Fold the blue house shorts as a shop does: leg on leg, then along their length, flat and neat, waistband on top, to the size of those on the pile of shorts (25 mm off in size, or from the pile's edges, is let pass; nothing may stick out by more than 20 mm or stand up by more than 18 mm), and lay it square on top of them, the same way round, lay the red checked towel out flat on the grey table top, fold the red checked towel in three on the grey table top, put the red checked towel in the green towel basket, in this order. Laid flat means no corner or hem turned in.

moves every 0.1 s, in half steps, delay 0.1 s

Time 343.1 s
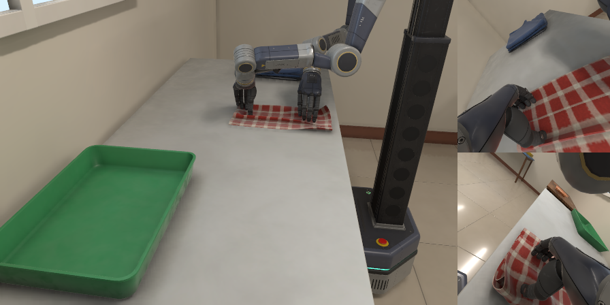C527 R576626570499600494481494402064t515506624i521585626m504585625r488585621l473587610e626579660 L523626581505600497499497400062t515492624i521415626m504415625r487414622l473413609e592575556

Rt500497500 Ll500499500
R502504500t500490500i500508500m500507500r500508500l500505499 L500498498t500507500i500493499m500494500r500494500l500494498
R502504492t501489500m500508500 L500498492t500508500i500492499m500492500r500492500l500493498
R502504490t501489499l501504499 L500498488i500493500
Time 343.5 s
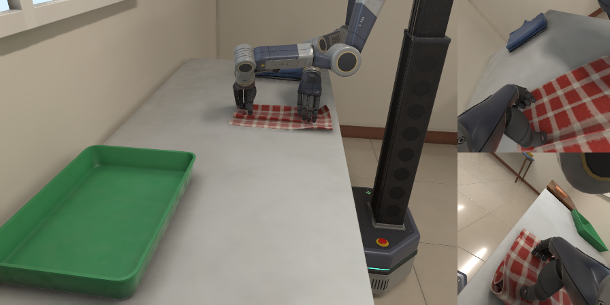C527 R576626570499600494481494402077t514499624i521591626m504591625r488591621l472592608e626579660 L523626580505600497499497400072t515497624i521410625m504410625r487409622l472408608e592575556

R502504494l500503499
R502504500498500500500t501497500i500502500m501500500l500502499
Rt501507502i500499500m500498500r500495500l500497501 L502500502
Rt501514502i499496500m500497500
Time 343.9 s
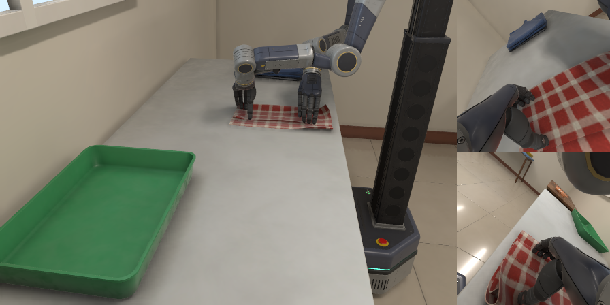C527 R576626568499600493481493402084t514494624i521593626m504593625r488592621l473594608e625579659 L523626579505600497499497400078t515500624i521407626m504407625r487406622l472406608e592575556

Rt501519501i499493500m500495500
Rt501522501i499492501m500495500
Rt501518500i500494500m500495500r500498500l500498501
Rt501493499i501506499m500505500r500505500l500504498 Lm500500501
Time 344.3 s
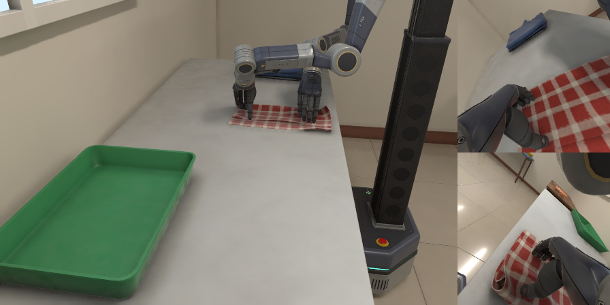C527 R576625569499600494481494402059t515511625i520585626m504587625r488588621l473590609e625579659 L523626579505600497499497400078t515500624i521407626m504407625r487406622l472406608e592575556

Rt501486499
Rt501483498
Rt501487499i500503500
Rt501491499
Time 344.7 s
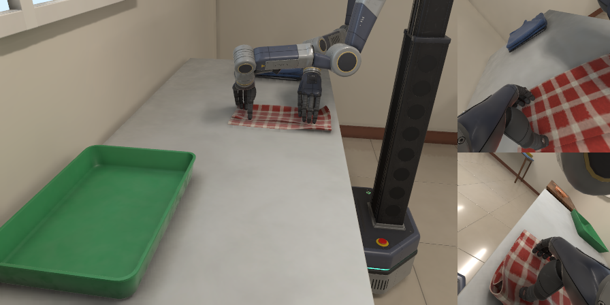C527 R576625568499600493481493402080t515498624i521593625m504593625r488593621l473591608e625579659 L523626579505600497499497400078t515500624i521407626m504407626r487406622l472406608e592575556

hold
R504502504t501498499 L502498500
R504490502t501500500 L502488500
R502478498t501502500 L502478498m500500499
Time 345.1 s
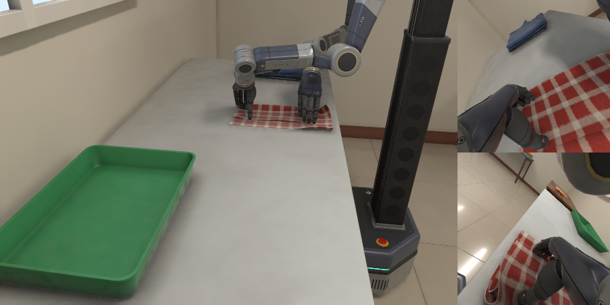C527 R576625569499600494481494402084t515494623i521593625m504593625r488593621l473591608e625579659 L523625579505600497499497400078t515500624i521407626m504407626r487406622l472406608e592575556

R500474494500500500500t500504501 L502474496
R500476490502500500500t499505501 L500476494500502500500
R500480484504500500500t499504501 L500480488502502500500
R498484478506500500500 L500484484502502500500
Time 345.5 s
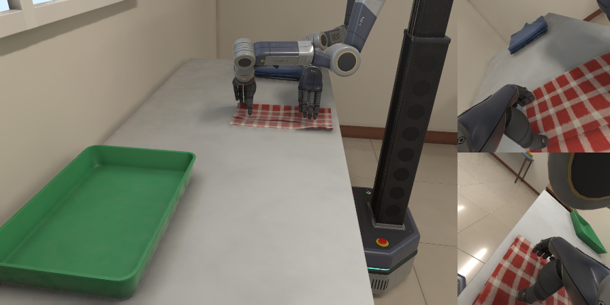C527 R575620566499600495481495402079t515499624i521593625m504593625r488593621l473591608e623579657 L522620577505600497498498400078t515500624i521407626m504407625r487406622l472406608e591574555

R496488472506500498500 L500488480502504502500
R494490470506500498500t500501500 L498490478504504502500e494494484
R496494472504500500500 L498494478
R498496478502500500500 L500496482
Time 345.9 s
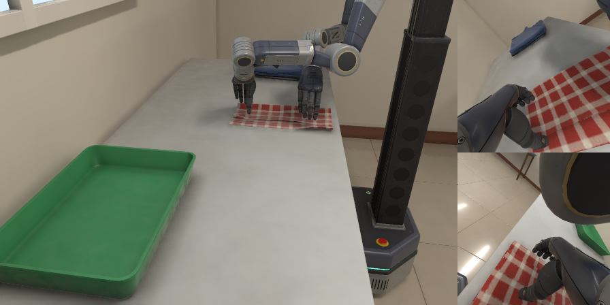C527 R574618560500600500481500402078t515500625i521593625m504593625r488593621l473591608e618576650 L521618572504600500496500400078t515500624i521407626m504407625r487406622l472406608e590573552

R500496488 L502498492500502500500
hold
L502498502
hold
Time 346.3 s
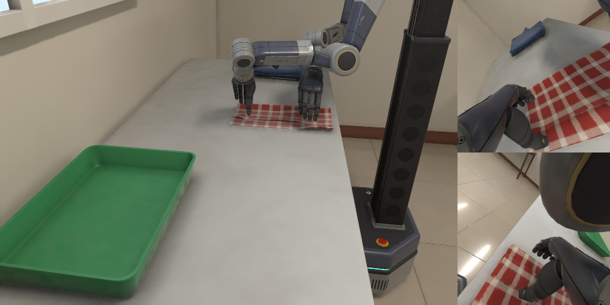C527 R574618558500600500481500402078t515500625i521593625m504593625r488593621l473591608e617576649 L522618570504600500495500400078t515500624i521407626m504407625r487406622l472406608e589573552

hold
R502500514t500506500i500493500m500493500r500493500l499493501 L506500510t500493500i500506500m500507501r500506500l500507502
R504500526t500511500i500488500m500488500r500487500l499488501 L510500520t500487500i500511500m500513501r500511500l500512502
R506502534t500511500i500488500m500488500r500487500 L512500526500502500500i500511500m500512500r500511500l500513501
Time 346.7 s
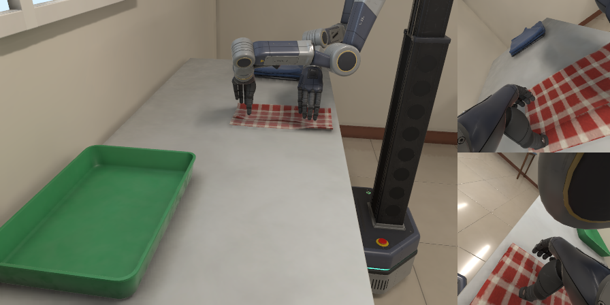C527 R574618561500600500481500402067t515505625i521587626m504587625r488587621l473584611e619576651 L522618572504600500495500400067t515494624i521412626m504413626r487411622l472413610e590573553

R508504538498500500500t500510500i500488500m500488500r500488500 L514502528500504500500t500489500i500511500m500512500r500511500l500508499
R506506536t500510500i500490500m500490500r500495500 L514504526500504500500t500489500i500511500m500506500r500512500l500507499
R506508532498500502500t500509500i500495500m500495500r500495500l500497500 L512506524500504500500t500492500i500505500m500505500r500505500l500504500
R506510526t500499500m500499500r500496500l500496500 L508510520500504500500t500498500i500505500m500504500r500505500
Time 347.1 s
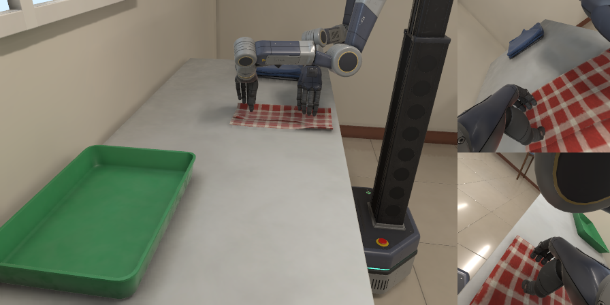C527 R575619568500600498481498402041t515518625i521574626m504574625r488576621l472579609e623578657 L525620578504600500492500400041t515481624i521425626m504424626r487425622l472424609e592574554

R504512522498500500500t500505499i500495499m500497500 L506512516500504502500t500502500i500502500m500501500
R502516516t500503500i500498500m500498500 L506514512t500496499i500506499m500502499
R504520510t500508499i500496500 L504518508t500498500i500501500m500502500
R504524506t500501500i500501500 L502522506t500495499i500503499
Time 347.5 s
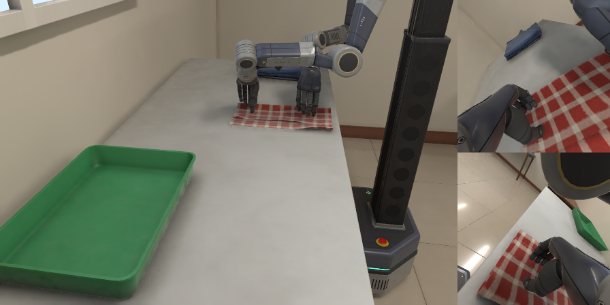C527 R575623572500600497481497402035t515522624i521572625m504573625r488573621l472575609e625579660 L525623580503600499490500400036t515479624i521429625m504427625r487427622l472425609e593575555

R502522504 L502522504t500501500i500499500m500499500
R502514502 L504512502t500501500i500499500m499500500
L502502502500500500500m499500500
Lm500501500
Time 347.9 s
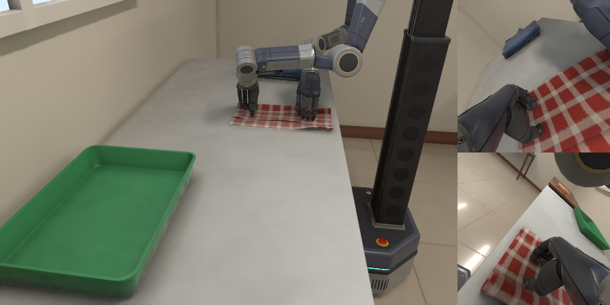C527 R575626572500600497481497402035t515522624i521572625m504572625r488573621l472575609e625579660 L525626581503600500490500401036t515479624i521428625m503427625r487427622l472425609e593575555

L502500500
Rt500494500i500505500m500505500r500505500l500504500 Lt500506501i500495500m501495500r500496500l500496500
R502502496t500489500i500510500m500510500r500508500l500508500 L500500494t500510501i500492500m500492500r500492500l500493500
R500502490t500488500i500511500m500511500 L500500488t500511500l500493500
R500502492t500489500m500509500 L500500490t500510500
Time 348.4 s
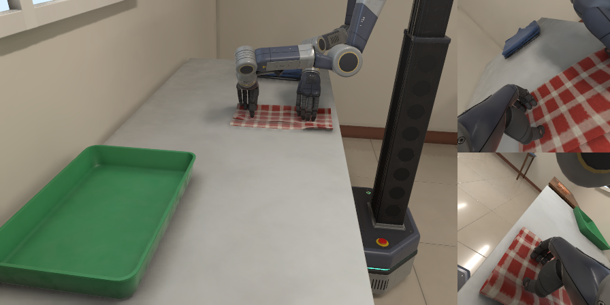C527 R575626571500600497481497402050t515515624i521580625m504580625r488580621l472582610e625579659 L525626580503600499490500401049t515485625i521421625m504421625r487420622l472418609e593575555

Rt500492500i500501500
Ri500498500 Lt500505500
Rt500499500i500499500m500503500r500498500l500498500
Rt501508500i500498500m500499500r500497500l500497500 Lt500502500
R502502498t501507500r500498500l500498500 L502500498t500510499i500492500m500491500r500492500l501495500
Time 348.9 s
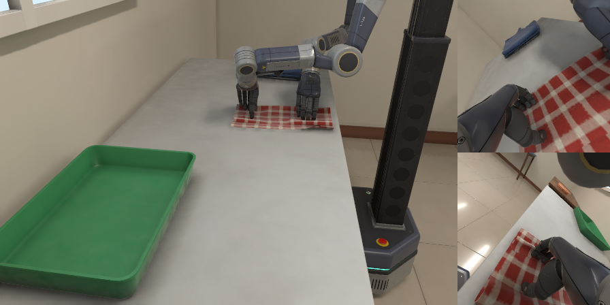C527 R575626570500600498481497402057t515511624i521582625m504585625r488580621l472582609e624579659 L525626579503600499490500400055t515490624i521420625m504420625r487419622l472417609e592575555

R502502490t500502500i500501500m500500501r500503500l500502500 L500500490m500489500
R500502488t500493500i500506500m500503500r500508500l500508500 L500500488t500510499m501489500
Rt500491500i500507500m500505500r500510500l500509499 Lt500505500m501493500l500498500
Rt500491500m500505500 Lt500502500l499497499
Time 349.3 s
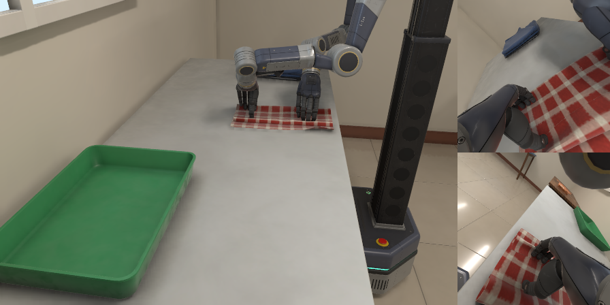C527 R575626568500600498481498402058t515511624i521584625m504585625r488584621l472587610e623579657 L525626577503600500490500401073t515500624i521413625m504410625r487411622l473412609e592575554

R504502502t500492500 Lt500496501i500502500m499500500r500506500l499504500
Rm500503500l501500500 Lt500488501i500505500m499504500l500504500
Rt500494500l501499501 Lt501481500i500509500m500506500l500502499
Rm500502500 Lt501480500i500509500m500506500
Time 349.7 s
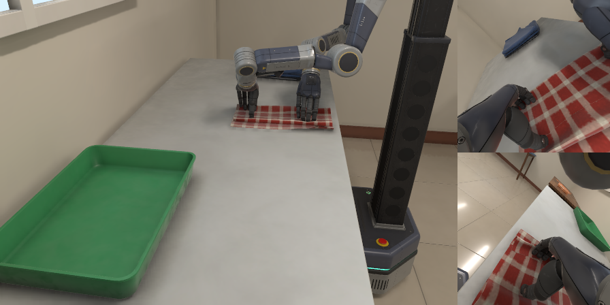C527 R575626568499600498481497402067t515505624i521587625m504589625r488589621l473590609e623579657 L525626577503600500490500400067t515495625i521416625m504411625r487416622l473418611e592575554

Rm500501501l500501500 Lt501485499i500508500m500506500r500504500l499502498
Rt501498500 Li500506500m500507500r500508500l499506499
Lt500495499i500506500m500508500r500510500l500509500
Li500505500m500507500r500509500l500508500
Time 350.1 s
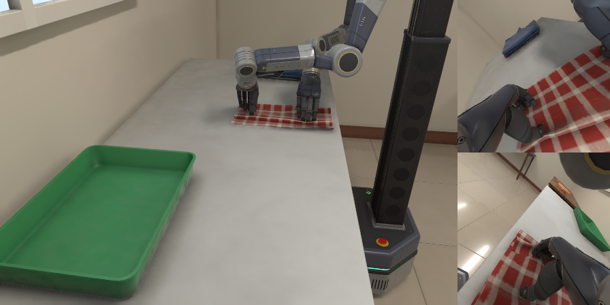C527 R575626568499600498481497402070t515504624i521587625m504589625r488589621l473591609e623579657 L525626577503600499490500400041t516479624i521425625m504419625r487422622l472421609e592575554

Rt501499500 Lm500506500r500506500l500506500
Rm501500500 Lt500499500i500503500m500504500r500505500l500505500
Rt501500500 Lm500504500r500504500l500504500
Ll500503500
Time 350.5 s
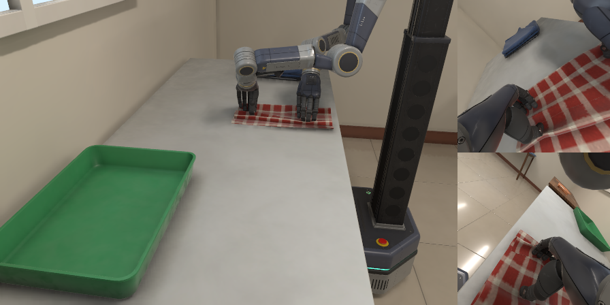C527 R575626568499600497481497402069t515504624i521587625m504589625r488589621l473591609e623579657 L525626577503600500490500401034t516477624i521430625m504425625r487431622l472429609e592575555

Rt500501500 Lr500503500l500503500
Rm500499500 Li500501500m500502500
Lt499500501
Ll500501500
Rm499499500 Lr500501500l500501500
Rt500501500 Li500501500m500502500r500502500l500502500
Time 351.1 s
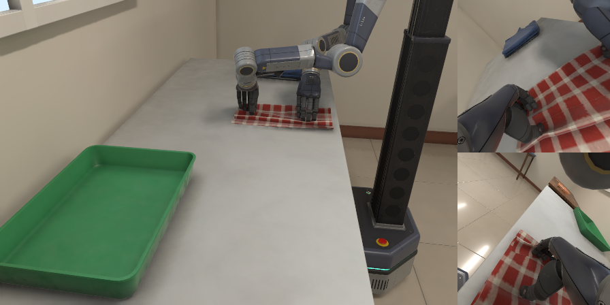C527 R575626568499600497481497402069t515504624i521588625m504589625r488589621l473591609e623579658 L525626577503600499490500400032t515477625i521431625m504429625r487435622l472433609e592575555

Li500502500
Rt501502501 Lr500502500l500502500
Lt500499500m500501500
R502502500t501494500i500508500m500507500r500507500l500506498 L500500500t500501500i500499500m500499500r500499500l500499501
R502502496t501489500i500511500m500512500r500510500l500508497 L500500498t500510501i500488501m500490501r500487501l500490501
R500504492t501488499m501513500 L500500496t499522501i500476501m500478501r500475501l497475499
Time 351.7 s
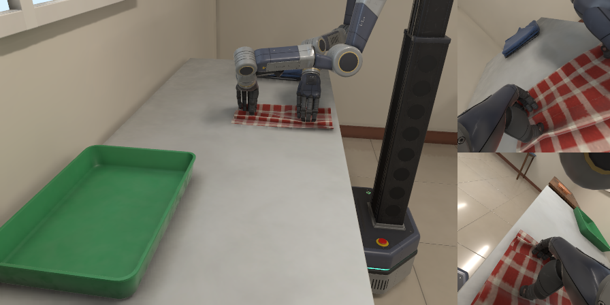C527 R575626568500600498481498402078t515501625i521594625m504594625r488595622l473595607e623579657 L525626577503600499490500401034t516478625i521430626m504427626r487434622l472432610e592574554

R500502492t500489499m501510500 L500500494t499525500i500473500r500470500l498473497
R502502494m501507499 L502502494t500523498m500481499l500479496
Rt500495499m500499500 L502502496t500517497m500487498r500489498l503491497
R502500500t501503501i500497501m500499500r500496500l500497501 L502498496t500513497m500489498l502496498
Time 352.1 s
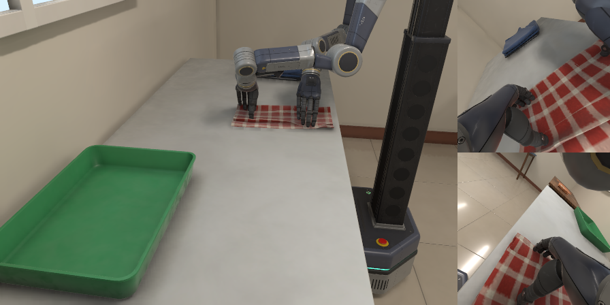C527 R575626566500600498481498402095t515491624i521598625m505603625r488599621l473598605e622578656 L525626576503600499490500400084t515504624i521404626m504405625r487404622l471404607e592574554

R502494498t501512502i500493501m500496500 L502492494t500508498m500492499
R502488494t501520503i500490501m500495500 L500488492t500501500m500499500
R500484486t500522503i500490501m500495501 L498484488t500495502m500503501
R498482480t500494498i500507499m500499500r500504500l500502500 L498482482t500493502m500505501
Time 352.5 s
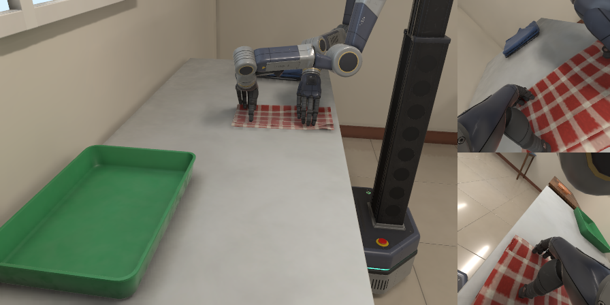C527 R574624564500600498481498402070t515508627i521589626m504598625r488595621l473595606e621578655 L524624574503600500490500400093t515509623i521404626m504399625r487403621l472402606e591574553

R498478478 L500480478l501501500
R498476480 L498476478
R498476484l500502499 L498474484l500499500
R500482490 L500480490l500499500
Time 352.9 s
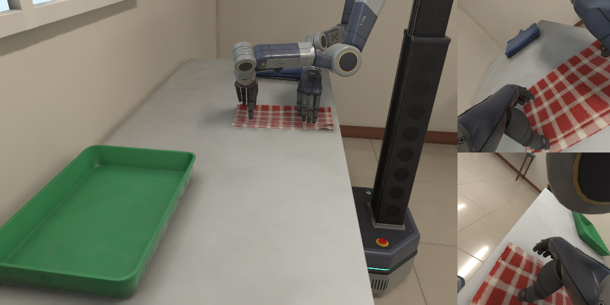C527 R574620560500600498481498402088t515496624i521598625m504599625r488599621l472597606e618576651 L523619569503600500490500400086t515504625i521404626m504402625r487403621l473403606e590573552

R502490496
hold
hold
hold
R504500510t500509500i500491500m500492500r500492500l500498501 L502500508t500494500i500506500m500507500r500508500l500505502
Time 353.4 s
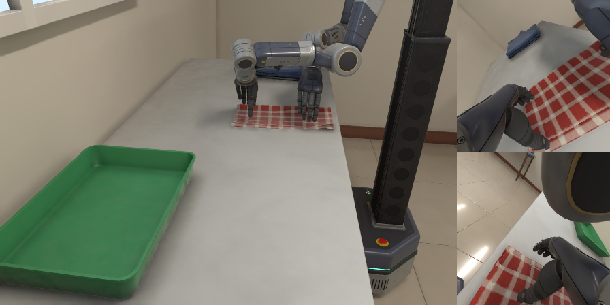C527 R574619559500600498481498402088t515495624i521599625m504599625r488599621l472599605e618576651 L524619568504600500490500400086t515504625i521404626m504402626r487403621l472402606e590573552

R506500518500498500500t500513500i500487500m500488500r500487500l500495503 L504502514t500489500i500511500m500512500r500512500l500509503
R506500524t500513500i500487500m500488500r500488500 L506506516i500511500m500512500r500512500
R508504526500498500500t500512500i500487500m500488500r500488500l500492503 L504508516t500490500i500510500m500512500r500512500l500510502
R508506524t500512500i500487500m500488500r500488500l500488502 L504508516t500490500i500511500m500512500r500512500l500515501
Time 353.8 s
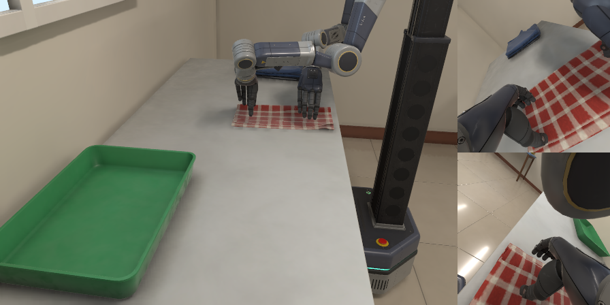C527 R574619563500600498482498402063t515508624i521585625m505587625r488586621l473593608e620578654 L524620571504600500490500400064t515494625i521414626m504414626r487415621l472411609e591574553

R506508520500498500500t500512500i500489500m499488500r500488500l500487501 L504510514t500490500i500511500m500512500r500510500
R506510516500498500500t500504500i500495500m499495500r500495500 L504512510t500491500i500505500m500506500r500505500l500504500
R506514514500498500500t500502500i500497500m500496500r500496500l500493499 L504514506t500501500m500501500r500503500l500502500
R504516510500498500500t500498500i500501500m501500500 L502514504t500495499i500505499m500503499
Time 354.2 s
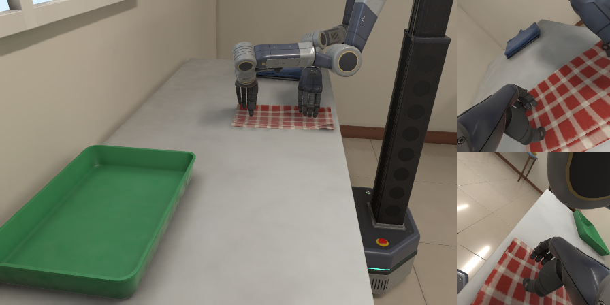C527 R575621567500600497484497401040t515519624i521574625m504575625r488575621l473579609e622578657 L524622573504600500490500401042t515483625i521425626m504426626r487426622l472423610e591574553

R502518506t500504500i500497500m500498500 L502514502t500498500i500503500m500501500
R502520504t500502500i500499500 L502512502t500494499i500504499m500502499
R502518502t500506500i500497500 L502512502t501486498i500507499m500504499
R502510502t500513497i500494499m500496499 Lt500499500i500499500m499500500
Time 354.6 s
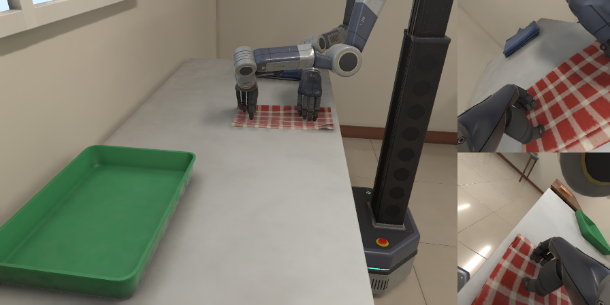C527 R576626568500600498485498401037t516521624i521572625m504573625r488573621l473575609e623579657 L524626573504600500490500401036t515479624i521429625m504428625r487427621l472425610e591574553

R502502502t499500500i500501500m500499500 Lm500499501
hold
Rt500492502 Li500499500
Rt500493501 Lt500501500
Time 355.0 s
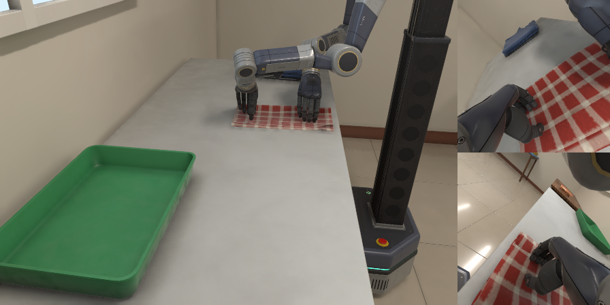C527 R576626568500600498485498401032t515525624i521571625m504572625r488573621l473575609e623579657 L524626573504600500490500401036t515478624i521427625m504428625r487427621l472425610e591574553

Rt500494501m500501500
Rt500494500 Lm500499500
hold
Rt500491500i500504500m500504500r500504500l500504500 L502500500t500504500i500496500m500495500r500496500l500496500
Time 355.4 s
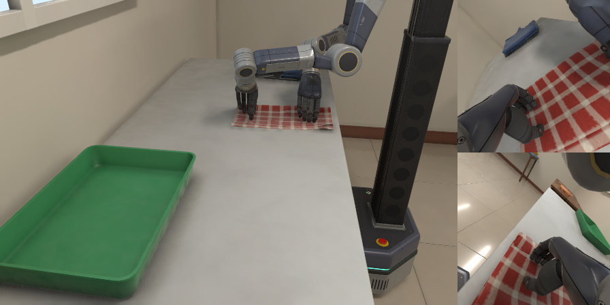C527 R575626568500600498485498401037t515521624i521572625m504573625r488573621l473575609e623579657 L524626573504600500490500400036t515479624i521428625m504428625r487427621l472425610e591574553

R502502494t500483500i500513500m500513500r500513500l500512500 L502500492t500513500i500487500m500487500r500487500l500488500
R500502484t500475499i500518500m500518500r500515501l500517499 L500498484t500519500i500482500m500480500r500482500l500483498
R500502482t501476498i500514500m500514500r500514500 L498498482t500520499m500480499
R500502484t501483498 L498498484m500485499
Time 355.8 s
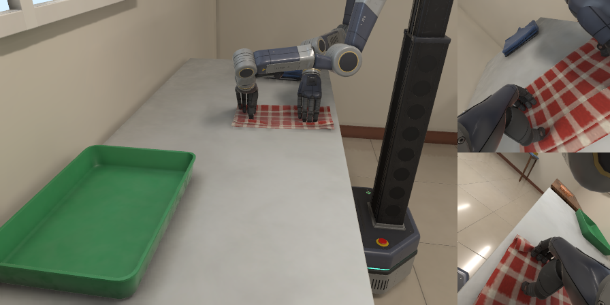C527 R575626565500600498485498401069t515502624i521587625m504587625r488586622l472590609e621578655 L524626571504600500490500400064t515492625i521413625m504413625r487413622l472411609e591574553

R500496488e498498486 L500494488t500503500m500491499
R500490490t500499500i500499500m500499500r500499500l500498501 L500490488t500498500m500501500
R500488486t500512502i500496500m500497500r500493500l500493501 L500486484m500506501
R498486480t500522503i500492500m500495500 L498486482t500498500m500507501
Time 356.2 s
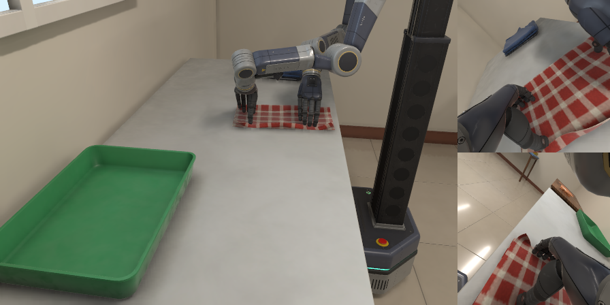C527 R575625562500600498485498401082t515492623i521589625m504590625r488590622l472592608e620577652 L523625568504600500490500401077t515499624i521409625m504403625r487409621l472407608e590573551

R498484476t500507501i500502500m500502500r500503500l500502499 L498486480
R498484478t500501500i500505500l500506499 L498484478
R498480480 L498480478
R500478482 L500478480
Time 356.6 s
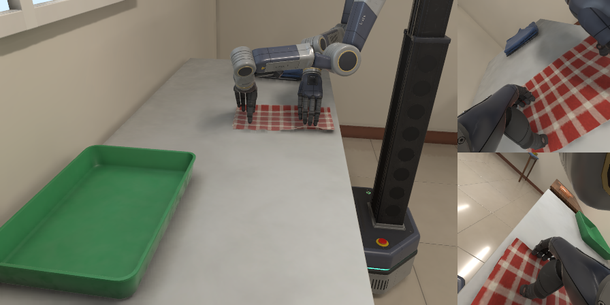C527 R574622557500600498485498401072t515503625i521590625m504590625r488591622l472592608e617576649 L523622563503600500490500400073t515497624i521409625m504409625r487409621l472407608e588572550

R500476486 L500476486
R500480492 L500478492
R500486496
L502496500
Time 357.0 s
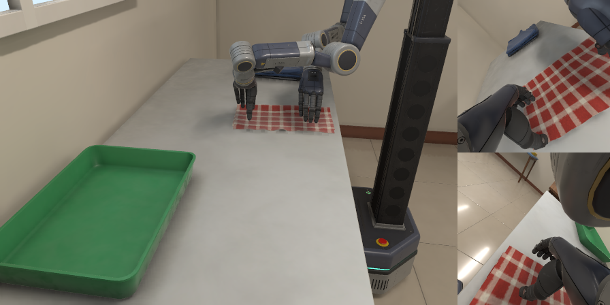C527 R573618554500600498485498401073t515503625i521591625m504591625r488591622l473592608e616575647 L522618560503600500490500400073t515497624i521409625m504409625r487409621l472407608e588572549

hold
hold
R504496514500506500500t500504500i500495500m500495500r500495500l500495501 L502494502t500493500i500505500m500505500r500505500l500506502
R504490528500514500500 L500490502500498500500
